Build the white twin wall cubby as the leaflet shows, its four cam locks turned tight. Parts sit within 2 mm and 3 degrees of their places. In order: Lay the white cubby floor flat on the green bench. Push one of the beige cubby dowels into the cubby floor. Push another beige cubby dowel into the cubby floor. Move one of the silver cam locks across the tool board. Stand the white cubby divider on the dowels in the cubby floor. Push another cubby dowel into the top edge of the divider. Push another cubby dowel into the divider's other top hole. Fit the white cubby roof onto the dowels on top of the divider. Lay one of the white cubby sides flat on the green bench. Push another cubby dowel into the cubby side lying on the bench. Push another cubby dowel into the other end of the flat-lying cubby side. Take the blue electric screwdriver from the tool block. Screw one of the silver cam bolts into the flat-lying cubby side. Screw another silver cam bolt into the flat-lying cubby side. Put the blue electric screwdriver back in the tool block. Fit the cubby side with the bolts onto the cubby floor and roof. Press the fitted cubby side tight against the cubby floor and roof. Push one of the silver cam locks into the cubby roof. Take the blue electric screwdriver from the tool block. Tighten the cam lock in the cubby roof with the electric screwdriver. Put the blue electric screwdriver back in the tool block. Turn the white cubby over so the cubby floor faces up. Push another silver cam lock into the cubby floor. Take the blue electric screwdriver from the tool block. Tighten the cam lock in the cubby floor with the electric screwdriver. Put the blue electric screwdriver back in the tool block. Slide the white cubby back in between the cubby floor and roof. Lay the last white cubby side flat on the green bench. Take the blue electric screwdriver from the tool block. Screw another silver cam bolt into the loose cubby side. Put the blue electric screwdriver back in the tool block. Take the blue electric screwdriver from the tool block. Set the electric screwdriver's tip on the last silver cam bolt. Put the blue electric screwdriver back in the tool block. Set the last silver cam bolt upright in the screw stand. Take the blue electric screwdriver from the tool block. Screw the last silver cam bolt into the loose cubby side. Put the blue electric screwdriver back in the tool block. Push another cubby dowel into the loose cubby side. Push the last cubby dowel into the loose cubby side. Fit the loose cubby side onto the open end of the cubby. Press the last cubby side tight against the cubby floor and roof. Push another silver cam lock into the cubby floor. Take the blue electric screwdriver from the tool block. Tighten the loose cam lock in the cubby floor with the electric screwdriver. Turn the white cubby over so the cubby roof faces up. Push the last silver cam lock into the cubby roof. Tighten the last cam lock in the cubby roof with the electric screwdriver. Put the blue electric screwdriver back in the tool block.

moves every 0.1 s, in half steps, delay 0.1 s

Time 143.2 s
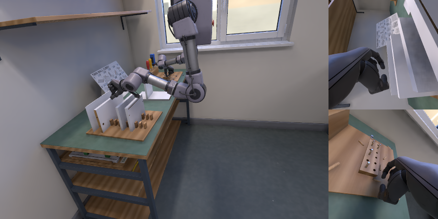C528 R495642693499600500558501582007t515531608i522562610m505544575r489540566l473538560e546577625 L409597492418557500515521403006t516469608i522438610m505457574r489460566l473462559e528587455

hold
hold
hold
hold
R503512508500498500500
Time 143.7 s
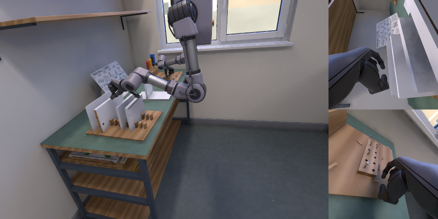C528 R495642694500600500558500582007t515531608i522562610m505544575r489540566l473538560e546577625 L409597492418557500515521403006t516469608i522438610m505457574r489460566l473462559e528587455

R508524516500496500500
R509528519500496500500
R509524515502496501500
R503520508
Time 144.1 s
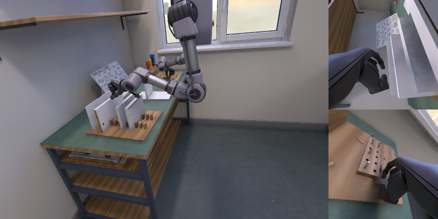C528 R497647697500600500556500583007t515531608i522562610m505544575r489540566l473538560e544577625 L409597492418557500515521403006t516469608i522438610m505457574r489460566l473462559e528587455

R501520503
R500518500
R500516500
R500510500
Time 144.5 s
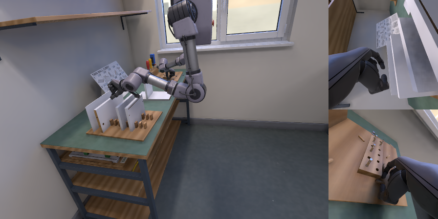C528 R497651697500600500555500583007t515531608i522562609m505544575r489540566l473538560e542577624 L409597492418557500515521403006t516469608i522438610m505457574r489460566l473462559e528587455

R500504500
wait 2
Rt501505501i500497501
Rt500506501i499496501
Ri499495500
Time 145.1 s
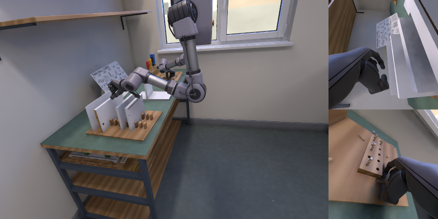C528 R497651697500600501555500583005t515532608i522561610m505544575r489540566l473538560e542577624 L409597492418557500515521403006t516469608i522438610m505457574r489460566l473462559e528587455

Ri500495500
Rt500502500i499495500
Ri499495500
Rt500503500i499495500
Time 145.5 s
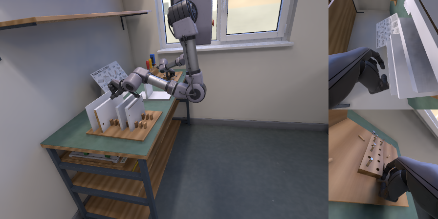C528 R497651698500600501555500583000t515536608i522556610m505544575r489540566l473538560e542577624 L409597492418557500515521403006t516469608i522438610m505457574r489460566l473462559e528587455

Rt501499500i500499500
Rt501503498i500497498m500500499r500500499l500500499
Rt502506497i500495496m500500497r500500497l500500497
Rt501508496i499493495
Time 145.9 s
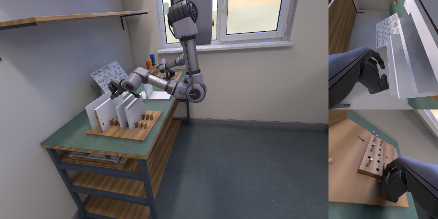C528 R497651698500600501555500583000t515536608i521554609m505544574r489540566l473538559e542577624 L409597492418557500515521403006t516469608i522438610m505457574r489460566l473462559e528588455

Rt501507497m500500497r500500497
Rm500500497r500500497l500500498
Rm500500497l500500498
Rm500500497r500500497l500500498
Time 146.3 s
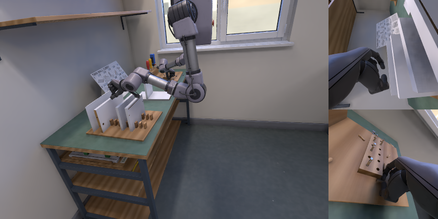C528 R497651698500600501555500583000t515538607i521553609m505544570r489540562l473538556e542577624 L409597492418557500515521403006t516469608i522438610m505457574r489460566l473462559e528587455

Rm500500497r500500497l500500498
hold
Rm500500497r500501497l500501498
R501494498
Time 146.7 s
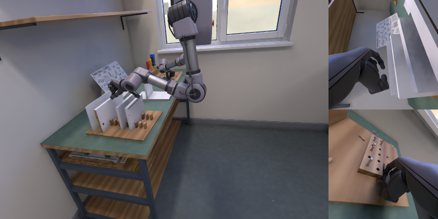C528 R497651698500600501555500583000t515538607i521553609m505544567r489540559l473538554e542577624 L409597492418557500515521403006t516469608i522438610m505457574r489460566l473462559e528587455

R501482498m500500497l500501498
R500468500m500501498r500501499
R499462502
R500468500m500501499r500502499l500501499
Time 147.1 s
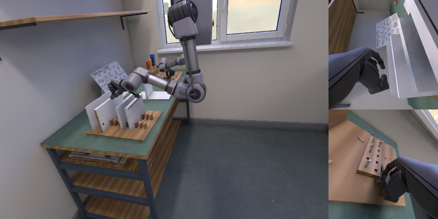C528 R497646697500600501555500583000t515538607i521553609m505544564r488542556l473539552e545576625 L409597492418557500515521403006t516469608i522438610m505457574r489460566l473462559e528587455

R500480500
R500490500
hold
R500500500
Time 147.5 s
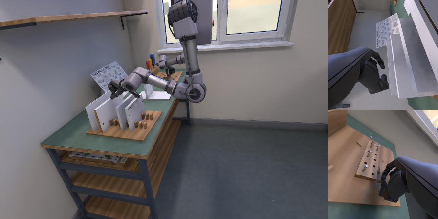C528 R497643697500600500555500583000t515538607i521553609m505545563r488543556l472540551e547576627 L409597492418557500515521403006t516469608i522438610m505457574r489460566l473462559e528587455

hold
hold
hold
R475490492496486500500
R449480483490470502500
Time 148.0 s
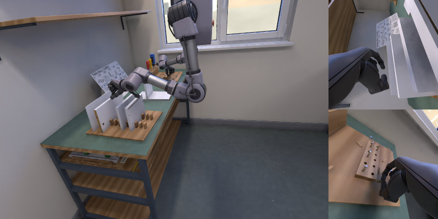C528 R496642697500600499552501585000t515538607i521553609m505545563r488543556l472540551e547576626 L409597492418557500515521403006t516469608i522438610m505457574r489460566l473462559e528587455

R437474478490462502500
R440472477492462503500
R442472478492464503500
R444472479495464502500
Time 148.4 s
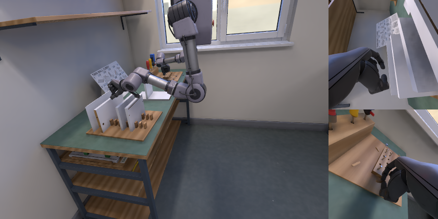C528 R483636692499600493527507596000t515538607i521553609m505545563r488543556l472540551e545576626 L409597492418557500515521403006t516469608i522438610m505457574r489460566l473462559e528587455

R444468479497462503500
R447468476497462501500
R451466478497464501500
R451464478499464502500
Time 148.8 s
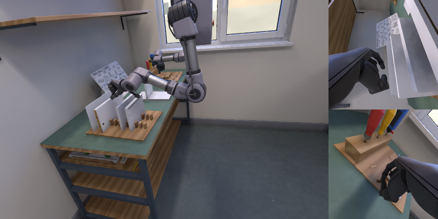C528 R471629686501600490500510600000t515538607i521553609m505545563r488543556l472540551e543576625 L409597492418557500515521403006t516469608i522438610m505457574r489460566l473462559e528587455

R451462478501462503500
R453462476503462503500
R455462477503462503500
R457460478504464502500
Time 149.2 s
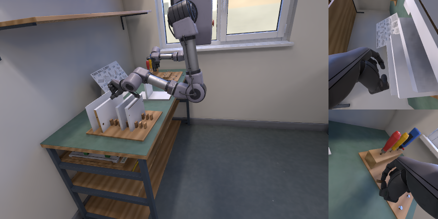C528 R461621681502600493471507595000t515538607i521553609m505545563r488543556l472540551e542577625 L409597492418557500515521403006t516469608i522438610m505457574r489460566l473462559e528587455

R458458476506464502500
R458456476507464503500
R462458476510464502500
R462456476510464502500
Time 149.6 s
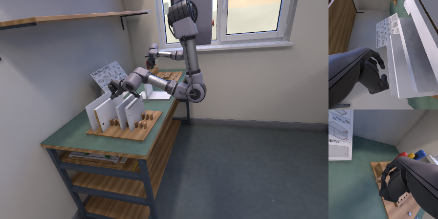C528 R452612677502600499447501584000t515538607i521553609m505545563r488543556l472540551e539577625 L409597492418557500515521403006t516469608i522438610m505457574r489460566l473462559e528587455

R464456477512466503500
R466452477512466503500
R469452476514466503500
R469452476514466503500
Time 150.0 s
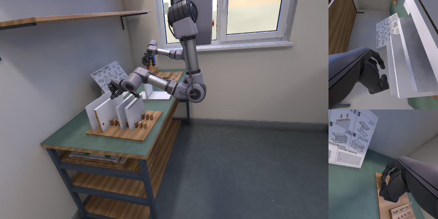C528 R445601672499600509427493568000t515538607i521553609m505545563r488543556l472540551e538577624 L409597492418557500515521403006t516469608i522438610m505457574r489460566l473462559e528587455

R471452477516466504500
R472450478518466503500
R475450477518468503500
R474448474518468503500
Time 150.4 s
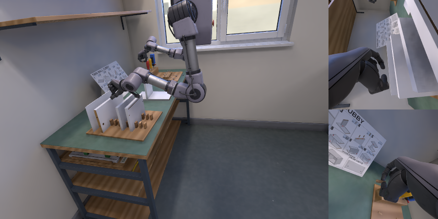C528 R439591667493598521413484546000t515538607i521553609m505545563r488543556l472540551e536577624 L409597492418557500515521403006t516469608i522438610m505457574r489460566l473462559e528587455

R476448475520468504500
R478448476522470505500
R482456475520470504500
R486468477517470501500
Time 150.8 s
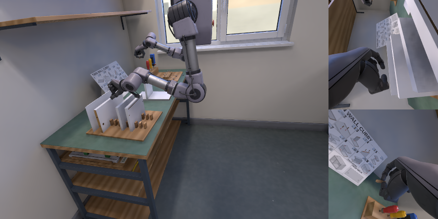C528 R434580662484593533405476522000t515538607i521553609m505545563r488543556l472540551e534577623 L409597492418557500515521403006t516469608i522438610m505457574r489460566l473462559e528587455

R490488476513468495500
R495508474508468490500
R499524471503468486500
R503536473502468484500
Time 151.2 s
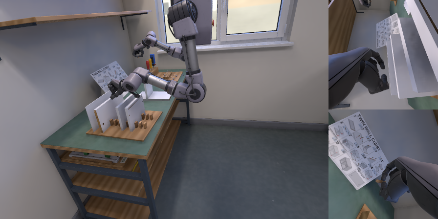C528 R432580657481592536402481497000t515538607i521553609m505545563r488543556l472540551e534577624 L409597492418557500515521403006t516469608i522438610m505457574r489460566l473462559e528587455

R503540471502466484500
R504538469500466485500
R505536467499466487500
R505530472500466489500
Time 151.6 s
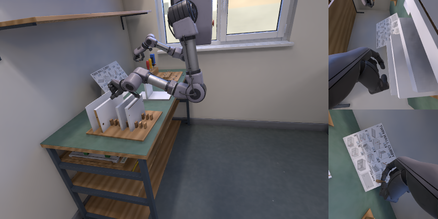C528 R433589650483593532404493472000t515538607i521553609m505545563r488543556l472540551e535577623 L409597492418557500515521403006t516469608i522438610m505457574r489460566l473462559e528587455

R503518482500478494500
hold
hold
hold
R503512486499486497500
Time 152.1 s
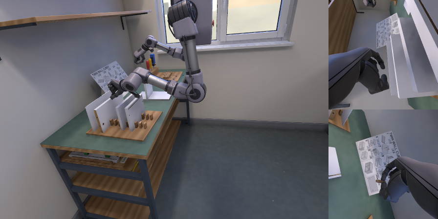C528 R434591648483593531407495463000t515538607i521553609m505545563r488543556l472540551e535577624 L409597492418557500515521403006t516469608i522438610m505457574r489460566l473462559e528587455

R505524472500470494500
R507530466500464494500
R506526464500462496500
R507522466499462497500
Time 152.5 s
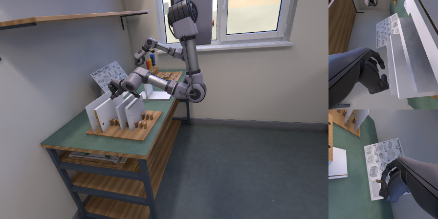C528 R435596642480594528417499444000t515538607i521553609m505545563r488543556l472540551e536577624 L409597492418557500515521403006t516469608i522438610m505457574r489460566l473462559e528587455

R508520464498462499500
R508520464498464499500
R507518462497464501500
R507516462497462503500
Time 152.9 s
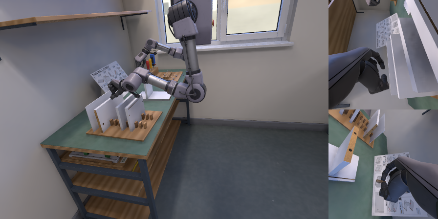C528 R436600634474594521435499424000t515538607i521553609m505545563r488543556l472540551e536577624 L409597492418557500515521403006t516469608i522438610m505457574r489460566l473462559e528587455

R509514463496462505500
R508512464495464507500
R509510463494464508500
R509506463494464510500
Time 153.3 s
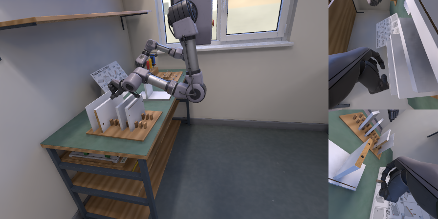C528 R438603625465593510459494409000t515538607i521553609m505545563r488543556l472540551e537577624 L409597492418557500515521403006t516469608i522438610m505457574r489460566l473462559e528587455

R511504463495466511500
R511504463495466513500
R510502461492466514500
R509498463491466516500
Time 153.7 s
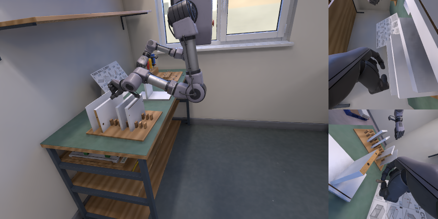C528 R440604617456590496484488402000t515538607i521553609m505545563r488543556l472540551e538577624 L409597492418557500515521403006t516469608i522438610m505457574r489460566l473462559e528587455

R509496463491468518500
R511496463490468520500
R511494463490468520500
R512490466490470520500
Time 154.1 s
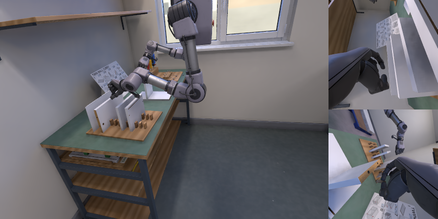C528 R442603608447582479510481402000t515538607i521553609m505545563r488543556l472540551e538577624 L409597492418557500515521403006t516469608i522438610m505457574r489460566l473462559e528587455

R510488465489472521500
R511488468488474523500
R511486468488474523500
R513484469488476523500
